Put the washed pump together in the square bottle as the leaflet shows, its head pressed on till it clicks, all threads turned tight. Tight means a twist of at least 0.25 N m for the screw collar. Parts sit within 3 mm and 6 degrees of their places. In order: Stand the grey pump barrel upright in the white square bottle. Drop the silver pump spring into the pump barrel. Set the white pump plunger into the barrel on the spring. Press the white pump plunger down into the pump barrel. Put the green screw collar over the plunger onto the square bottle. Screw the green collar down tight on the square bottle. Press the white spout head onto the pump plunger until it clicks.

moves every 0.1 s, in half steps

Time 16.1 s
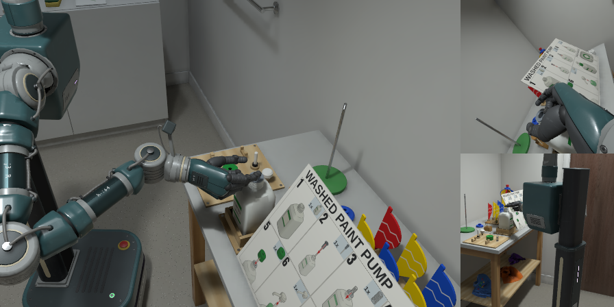C539 R514651425584520551553496415025t515519624i515575625m507543572r490541563l478540557e405651364

R476494535475486521500m500501503l500500502
R477498537473486522500r500500502
R477498539473486522500
R477500539473486524500r500499501l501500501
R478498541473486524500r500499501
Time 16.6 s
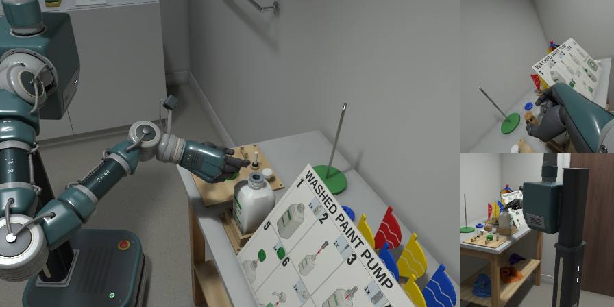C539 R508652434570548552564489424025t515519624i515575625m507544574r490541565l478540559e410646363

R478500541473486524500l501499501
R480500540473486524500
R480502540473486524500e545494515
R478508541473486524500
R478516543473486522500
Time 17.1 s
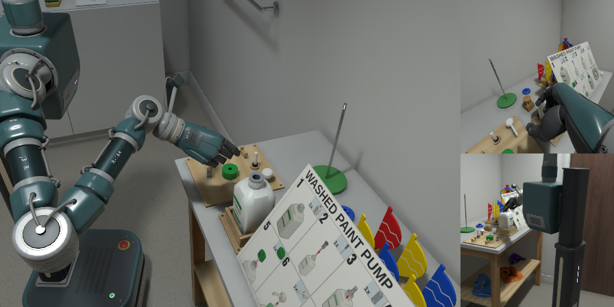C539 R502655444551574545576487436025t515519624i515575625m507544574r490540566l479539560e421645367

R481526546473486522500
R484534548473486524500
R484536548473486524500
R482538548473486524500
R482538548473488524500
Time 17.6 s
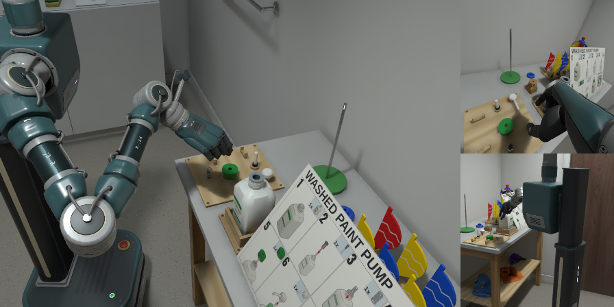C539 R497665456528591529586490449025t515519624i515575625m507544574r490540566l479539560e436649378

R484538548473488524500
R484540548473486524500e551504553
R484544548473486522500e547502552
R482550544475486521500
R483554539476488521500
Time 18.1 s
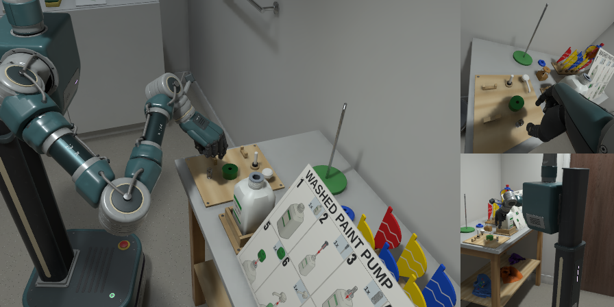C539 R492678467506600508592498462025t515519624i515575625m507544574r490540566l479539560e449652393

R487548528481492515500
R492534517488494509500
R494518508
R497506503
R499500502500500500500
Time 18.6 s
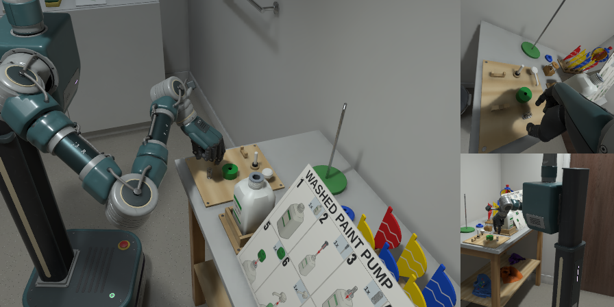C539 R490684469499600501594501465025t515519624i515575625m507544574r490540566l479539560e452654399

hold
hold
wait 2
R500512500
R501526498498500501500
R501536498
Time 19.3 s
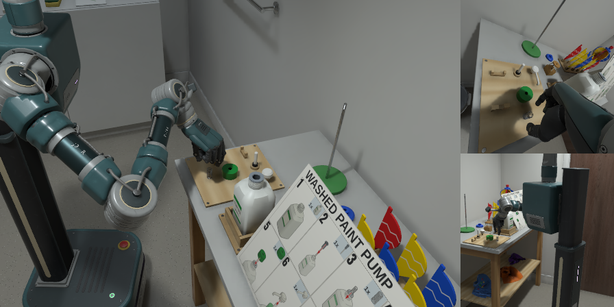C539 R491687469499600500594501465025t515519624i515575625m507544574r490540566l479539560e451655398

R502536499
R500530500
R498518501
R499508502
R499502502
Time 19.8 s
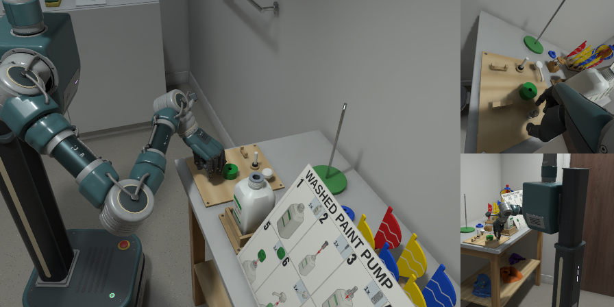C539 R491693469499600500594501465025t515519624i515575625m507544574r490540566l479539560e449658398

hold
hold
Rt500505500i500495500
hold
Ri500495500
Rt500504500i500495500
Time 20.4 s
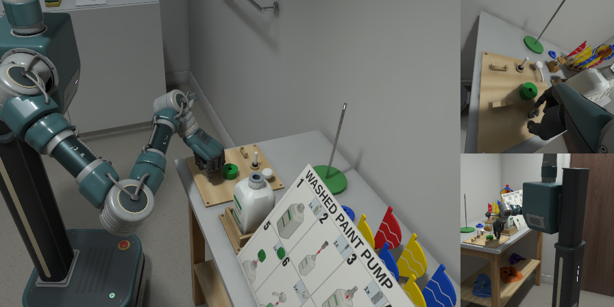C539 R491693469499600500594501465018t515523624i515569625m507544574r490540566l479539560e449658398

Ri500495500
Rt500504500i500495500
Rt500504500i500495500
Rt499504500i500495500
Rt499504500i500494500
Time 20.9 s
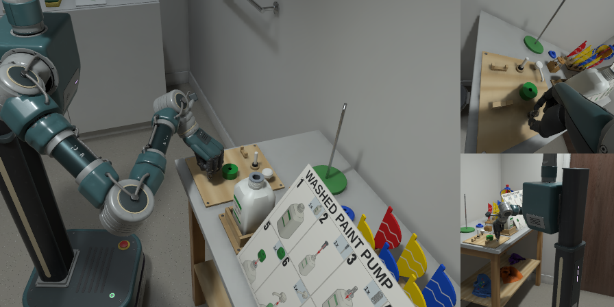C539 R491693469499600500594501465008t515529624i515562626m507544574r490540566l479539560e449658398

Rt500504500i501494500
Rt500504500i501494500
Rt500501500i500498500
Rt501506498i501493497m500500499r500500499l500500499
Rt501511496i502488495m500500497r500500497l500500498
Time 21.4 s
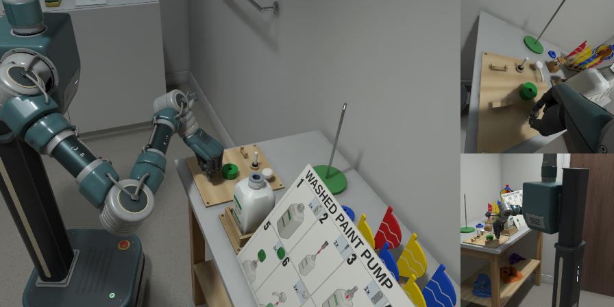C539 R491693469499600500594501465004t515531624i516558626m507544574r490540565l479539559e449658398

Rt502514495i503485494l501500497
Rm500500497r500500497
R497492503t501513496m500500497r500500497l501501497
R499482502m500500497e508488500
R499464498m500500497r500500497l500500498e512478497
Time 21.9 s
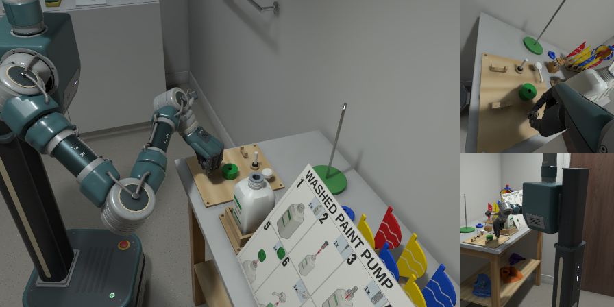C539 R491691469499600500594501465003t515532624i517557625m507544569r490540561l479540555e450657398

R504444491m500500497r500501497l500500498
R513426480
R521418468m500500497r500501498l500501498e512444476
R526414458498500501500e514412459
R529412453e510390452
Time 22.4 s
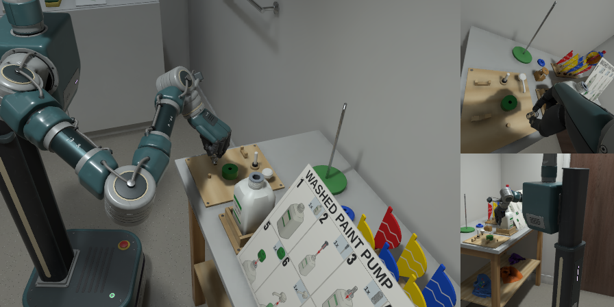C539 R496671461499600499594501465003t515532624i517557625m507544564r490541558l478540552e453643393

R531412451t502513497m500501498r500501499l500501499e498402453
R531414451e487432460
R533424446e480454464
R539436436t503513496i501486495r499501499l500501499e477466467
R545448428e472476464
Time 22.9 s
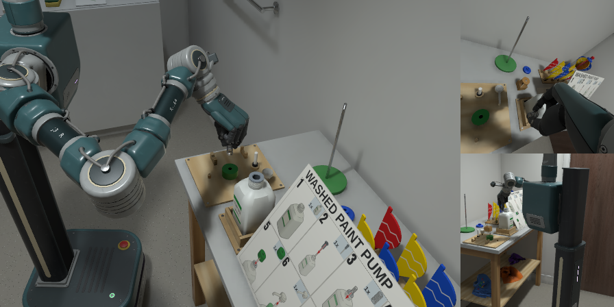C539 R506651445498600499594501465004t516532624i516557625m507545563r490542556l478542551e450625382

R548458421e468480463
R547468419e469482467
R546478422
R539488436
R528496456
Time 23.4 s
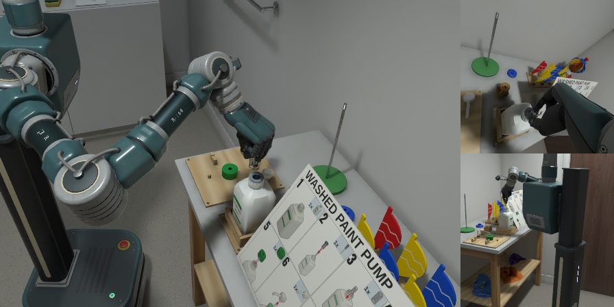C539 R518645425498600500594502465003t517533624i516558626m507545563r489542556l478542551e443621375

R514502476
hold
R500500500t500513496r500501500
R499500502499500498500
hold
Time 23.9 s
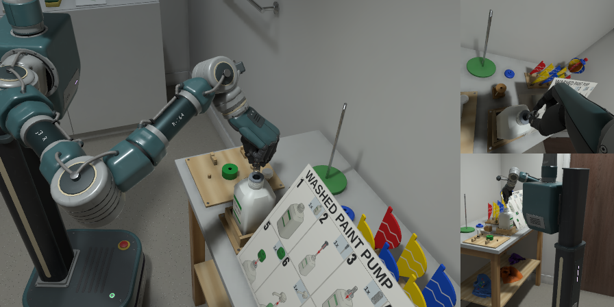C539 R519646423499600499594501465003t516533624i516558626m507545563r490543556l478542551e442622374

hold
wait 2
R497506503
R497516503
R499526502
R499532502
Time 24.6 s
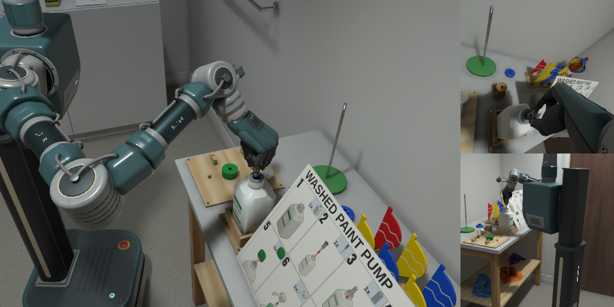C539 R519649423499600499594501465003t516533624i516558626m507545563r490543556l478542551e442623374

R497530503
R497522503
hold
hold
hold
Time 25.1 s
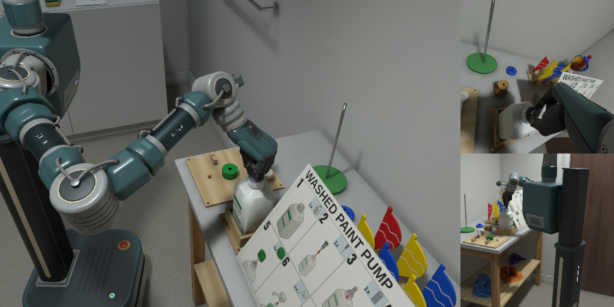C539 R519654423499600499594501465003t516533624i516558626m507545563r490543556l478542551e441625373

Rt500506498i501492497
R499496502t501500500i500499500
Rt500499500i500501500
R499494502t500499500i500502500
R497488505t500498500i500502500
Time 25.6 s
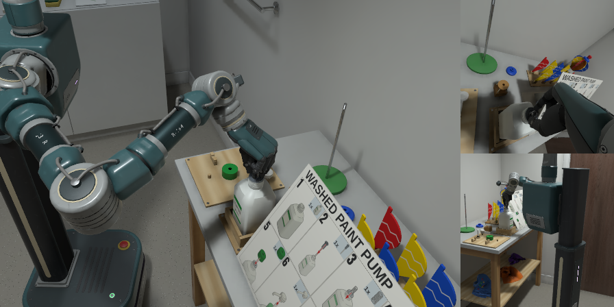C539 R519653423499600499594501465007t516531624i516559626m507545563r490543556l478542551e441625373

R496480509500498500500t500498500i500503500
R499476529500492500500t500494500i499508500m500499504r500498503l501498503
R503482551500488500500t499496500r500497504l500499503
R508500579500484500500m500499508r500498507l501498506e538498536
R511518596500482500500l500499503e545504546
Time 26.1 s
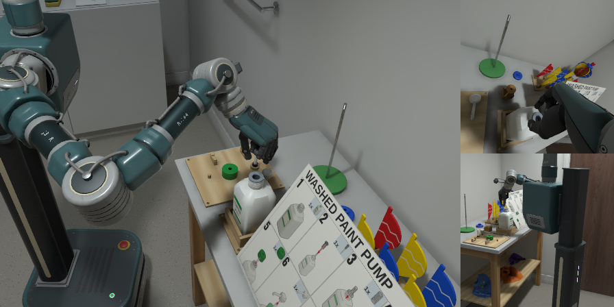C539 R520650433499600500596501473015t515526624i515568626m507544568r490540561l478540554e446624378

R511526607500482500500m499501504r500500504e547512552
R510532609500480500500m499500502l500500502e546518558
R509536607499480498500m500500502r500500502e542520559
R508544603499480498500m500500502r500500502e535522555
R507554597502480499500m500500502l501500502
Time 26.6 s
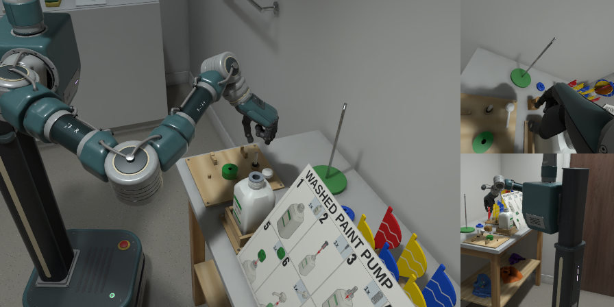C539 R524659461499600499600501490016t515525624i515568626m506543573r490540565l478540558e458628394

R507562589502480499500
R506570577500482500500
R504570563499484498500
R501558543501490498500
R500540525502494499500
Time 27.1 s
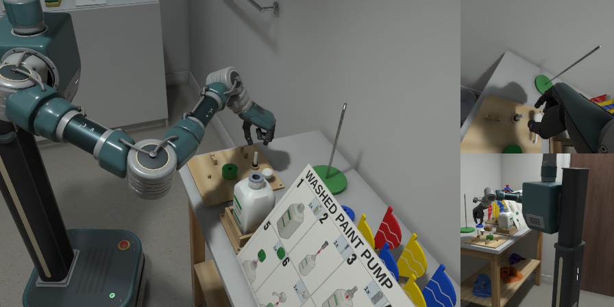C539 R526676479499600499600501505015t515525624i515568626m506543574r490540566l479540559e462637405

R499520511
hold
R498500501
hold
hold
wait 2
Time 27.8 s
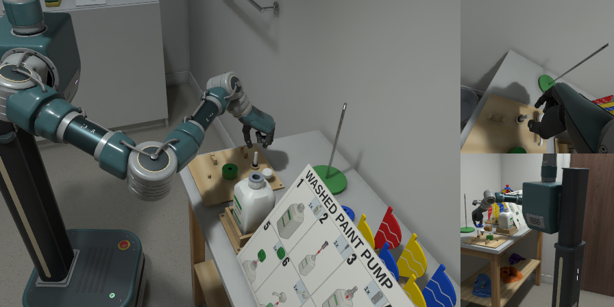C539 R526679481499600500600501507015t515525624i515568626m506543574r490540566l479540559e462639406

R497512503499500498500
R494524502
R494532502e496512499
R496532501e496512499
R497528503e496512499
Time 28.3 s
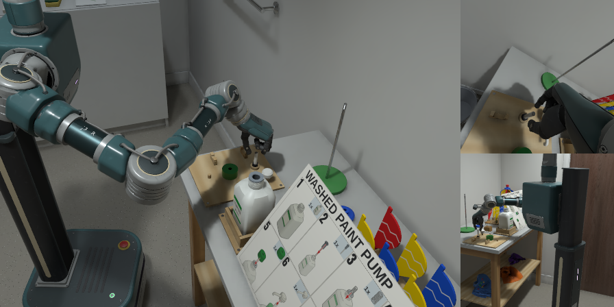C539 R525686481500600499600500507015t515525624i515568626m506543574r490540566l479540559e461641405

R497518503e498508501
R499506502
hold
hold
R498500501t500503500i500495500
Rt500505500i500493500
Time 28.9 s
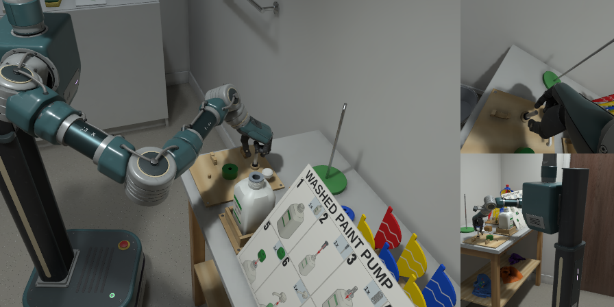C539 R525688481500600499600500507013t515527624i515566626m506543574r490540566l479540559e461642405

Rt500505500i501493500
Rt500505500i501493500
R499498502t500504500i501493500
Rt500504500i501493500
Rt500504500i501493499
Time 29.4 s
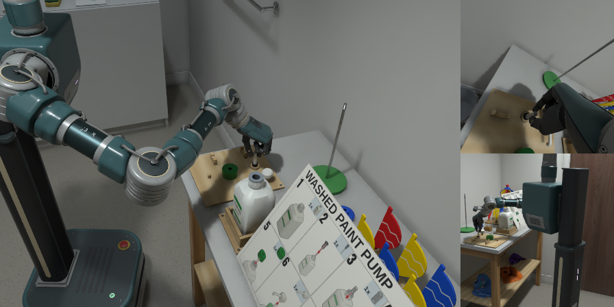C539 R525688481500600499600500507001t515533625i516556627m506543574r490540566l479540559e461642405

Ri500496499
Rt500505499i500494498r500500499
Rt501509497i502490497m500500497r500500497l500500498
R498498501t501512496i502487495
R498488501m500500497r500500497l501500497
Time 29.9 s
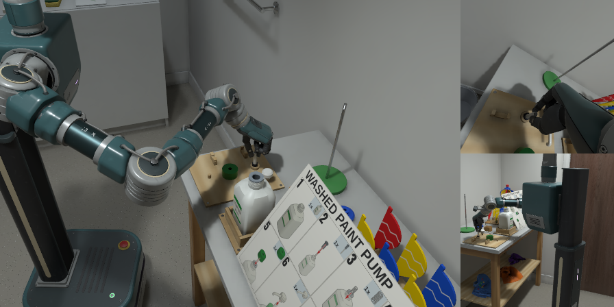C539 R525688481500600499600500507000t515534624i516554626m506543571r490540564l478540558e461642405

R498472499t501513496i502486495m500500497r500500497
R496450491m500500497l501501498
R495432481m500500497r500500497l500500498
R495420464
R493414450m500500497r500501497l500500498e488456455
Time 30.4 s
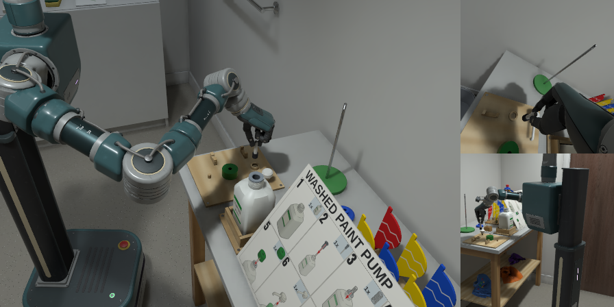C539 R524672475500600500600500507000t515534624i516554626m506543567r490540560l479540554e461636401

R491412442e486452454
R491410440m500500497r500501498l500501498e482454453
R490414438
R491420434t502513496m500501498r500501498l500501498
R490434424
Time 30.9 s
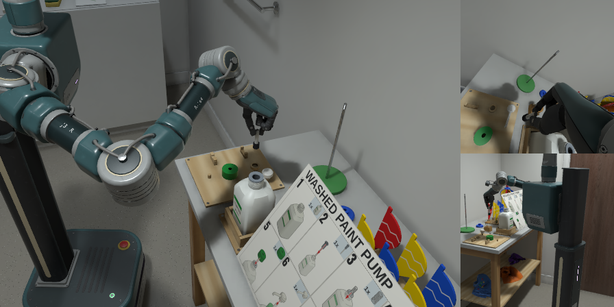C539 R522650457500600500600500507000t515534624i516554626m506544564r490542557l478541551e456625389

R488446414
R488456406i502487495m500501499r500502499
R487464404
R487474404e442486445
R487482412
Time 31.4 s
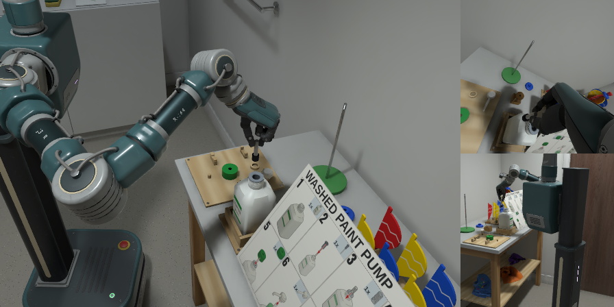C539 R519640432500600500600500507000t515534624i516554626m506545563r490543556l478541551e443621375

R491492434
R495500458
R497502482
hold
R497500503
hold
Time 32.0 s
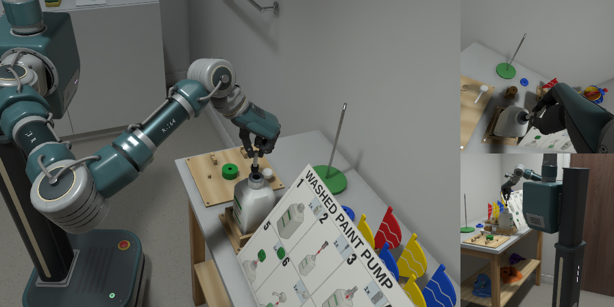C539 R519640423500600500600500507000t515534624i516554626m506545563r490543556l478541551e437620370

hold
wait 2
R501506502
R502512501499500498500
R504518501
R502518499
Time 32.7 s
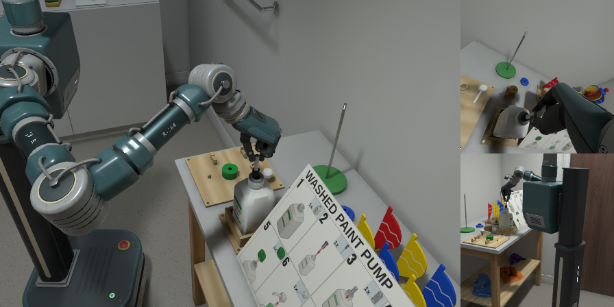C539 R519643423501600499600499507000t515534624i516554626m506545563r490543556l478541551e436621369

R501514502
R499510502
hold
hold
R499500502t502510497i502491497
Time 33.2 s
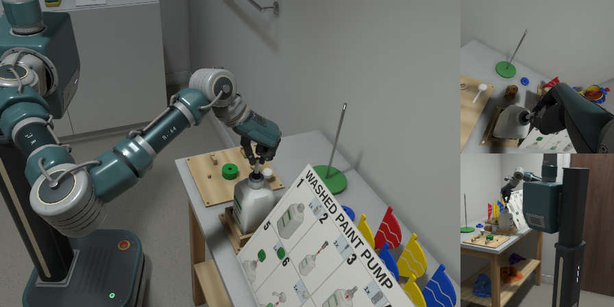C539 R520645423501600499600499507001t515534624i517554626m506545563r490543556l478541551e436622369

R499498502t501503499i501497499
Rt500499500i500501500
R499496502t500499500
R497486503t500498500i499502500
R494476502t500498500i500502500
R486470502t500495500i499507500m500500502r500499501l500499501
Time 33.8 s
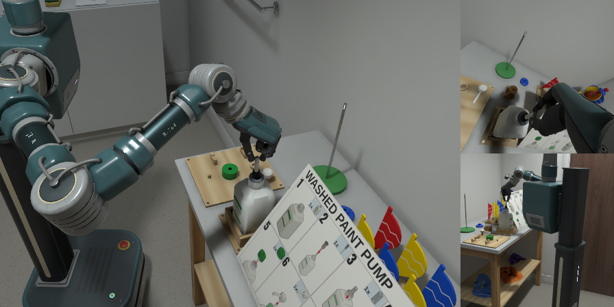C539 R519642423501600499600499507005t515531625i516556626m506545563r490543556l478541551e436621369

R480470501t500490500i499513500m500501504r500499502l501498503
R473478501t500486500i499517500m500499505r500498506l501498505
R473490501t500487500i499515500m500498507r500499504
Rt500493499i500509499r500499506
R492500502t500499500m500499505r500499505l500500502
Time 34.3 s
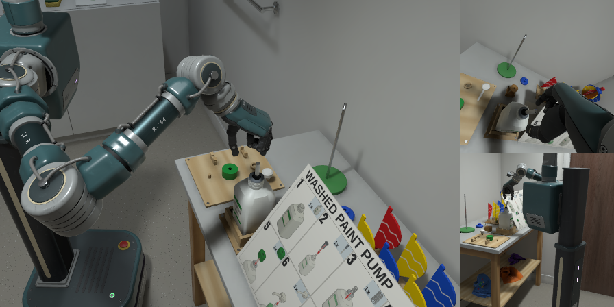C539 R514638423501600499600499507029t515515624i515576626m506544571r490541563l479539556e434620368

Rm500500503r500498503
Rr500500502l500500502
Rm500500501
Rl500500502
hold
R499498502
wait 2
R495500497
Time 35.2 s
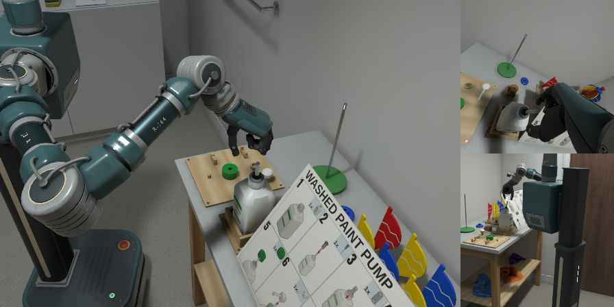C539 R514638423501600499600499507028t515517625i515577625m506543574r490541566l478539559e434620368

R490502492
R484504488498500501500
R484506486
R489508490
R493510496
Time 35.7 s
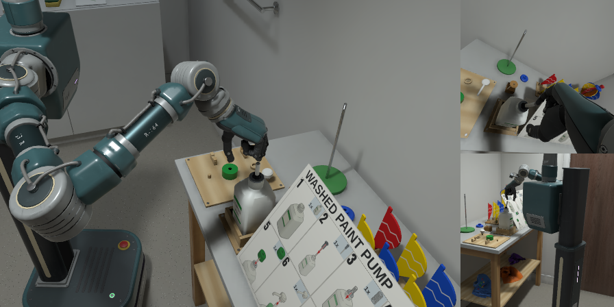C539 R511640420500600499600500507028t515517625i515577625m506543574r490541566l478539559e430620365

R496508501
R499506502
hold
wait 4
Ri499501501
hold
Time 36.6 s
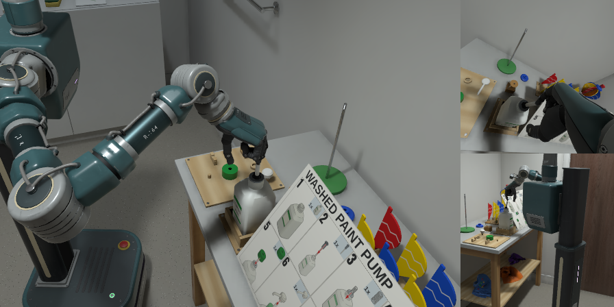C539 R511641419501600499600500507028t515517625i515577625m506543574r490541566l478539559e430621365

hold
Ri500501500
hold
Ri501501500
R497500503
R497500505
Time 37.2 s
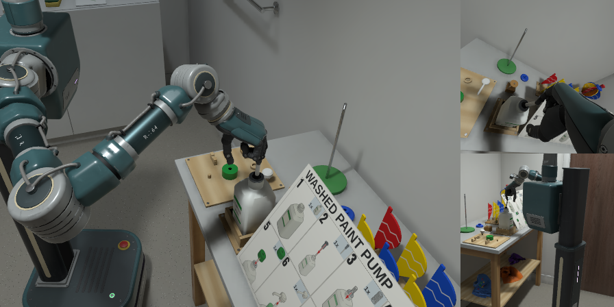C539 R511641419501600499600500507029t515517625i515578626m506543574r490541566l478539559e430621365

R498500507
R499500511
R497502513i500499500
R497502513i500499499
R497502511
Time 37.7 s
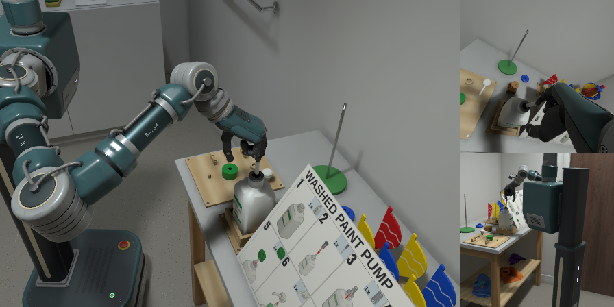C539 R511641422501600499600499506029t515517625i515577625m506543574r490541566l478539559e431621366

R497502511
R498502509
hold
hold
Ri501501501
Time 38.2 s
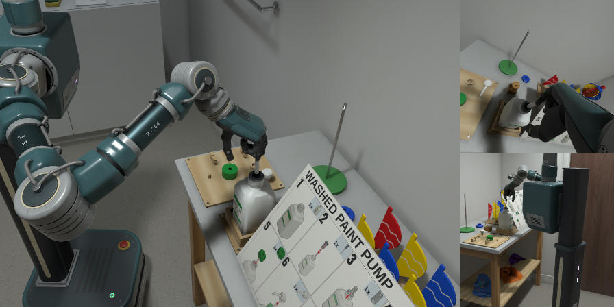C539 R511641423501600499600499506028t515517625i515577625m506543574r490541566l478539559e431621366

hold
hold
hold
hold
hold
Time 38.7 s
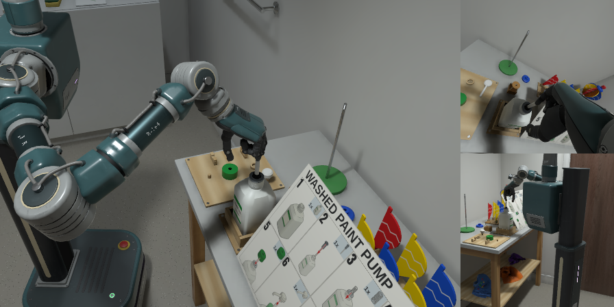C539 R511641423501600499600499507029t515517625i515578625m506543574r490541566l478539559e431621366

R497504505
R497510505
R499518502
R498526501
R498532499i499499500
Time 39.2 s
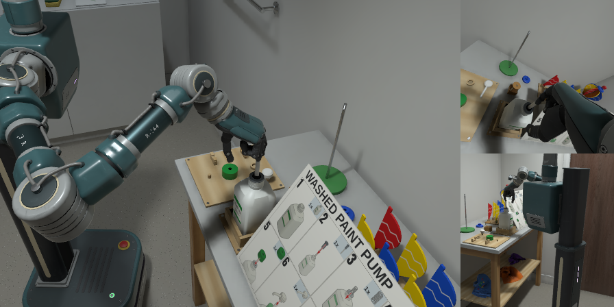C539 R511643423502600499600498507029t515517625i516578625m506543574r490541566l478539559e431622366

R498534499
R496532501
R494532502
R496532499
Ri501498501
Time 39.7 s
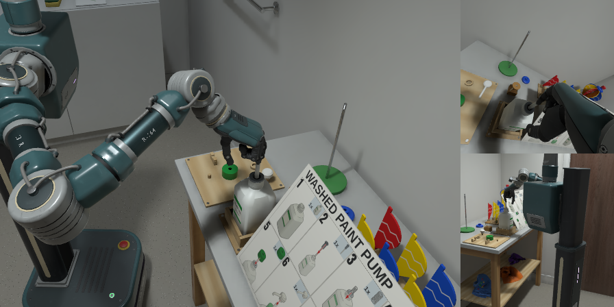C539 R511645423505600499600495507029t515517625i514578625m506543574r490541566l478539559e430623365

hold
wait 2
Ri501498502
Ri502498502
Ri502497501
hold
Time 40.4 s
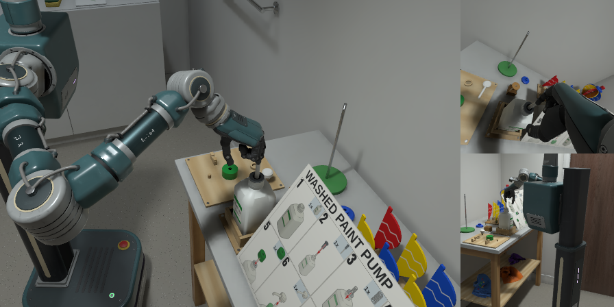C539 R511645423505600499600495507029t515517625i515578626m506543574r490541566l478539559e429623365

hold
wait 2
R497524503
R499512502e507490502
R502494501e512488505
R506478500i501497500
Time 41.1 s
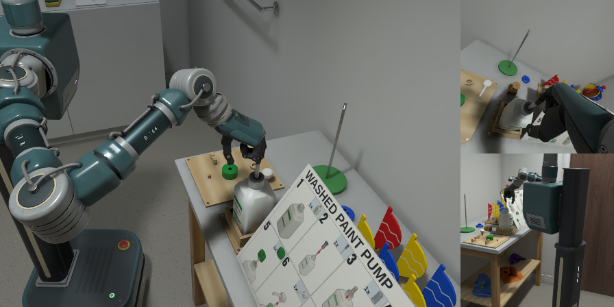C539 R512644423502600499600498507028t515517625i516576626m506543574r490541566l478539559e430621366

R509466502
R509464502i499501500
R503478503i499502500
R501492502
hold
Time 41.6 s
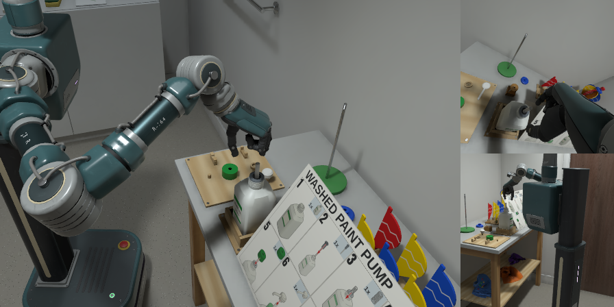C539 R514638423500600499600500507028t515517625i515577626m506543574r490541566l478539559e434619368

hold
Ri500501500
Rt500497500i500505500m500500504
Rt500488501i503514501m499505523
Rt500479500i505520500m498528544
Rt500476498i507520499m499552543
Rt500483497i506515497m499555525
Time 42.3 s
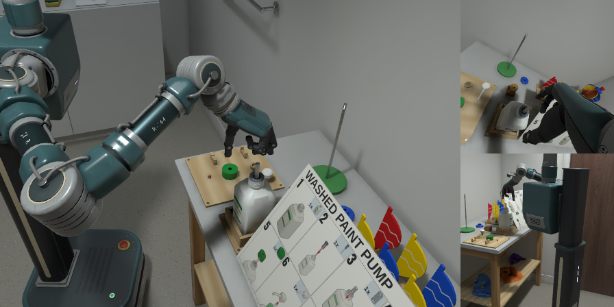C539 R514638423500600499600500507072t515497625i520598626m504569619r490541566l478539559e434619368

Rm502536506
Rm502516500
hold
hold
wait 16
R495500514500494500500t500512502i500490502m500494500
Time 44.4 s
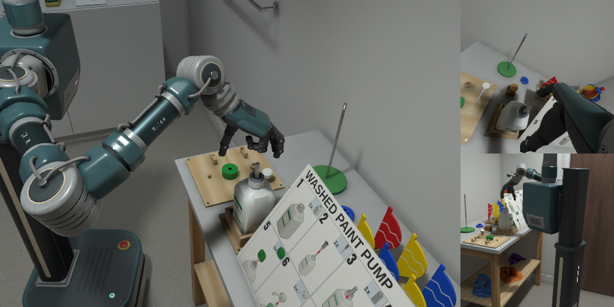C539 R514639423500600499600500507096t515488623i524606624m506606625r490541566l478539559e434619368

R494502526500488500500t500517502i500484502m500489500
R492506548500480500500t500516501i500485501m500488500
R489510563500472500500t500505500i500491500m500488500
R488516571500468500500t500503500i500497500m500495500
R488522573500466500500i500499500m500495500
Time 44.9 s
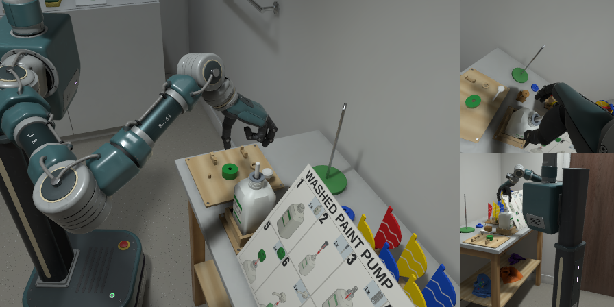C539 R512641435500600499596500526070t515504624i524588626m506590625r490541566l478539559e438621371

R488540571500466500500t500506500m500499500
R487556568502468499500t501514500i500495500m500496500r500500498l501500498e511520512
R488570563502468499500t500503500i500499500m500498500r499500500l501500500e509526512
R489576561500468500500t500495500i500501500m500499500
R489582561500468500500r500500501
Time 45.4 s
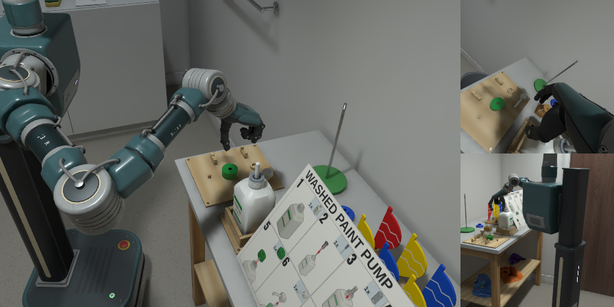C539 R510656452501600499584500554061t515511625i524586626m506587625r490540565l479539559e442628375

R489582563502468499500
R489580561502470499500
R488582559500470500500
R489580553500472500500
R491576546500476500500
